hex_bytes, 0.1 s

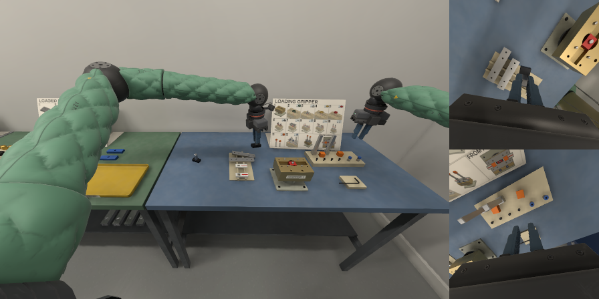R 628 364 611, 0 100 0, 97 0 -23, 18. L 151 377 604, 13 99 3, 31 -1 -95, 11. Base. Camera 545, 0 58 81, 100 0 0

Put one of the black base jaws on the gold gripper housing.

800800800800800800D628B19077FB7E08168BBFFF800800800
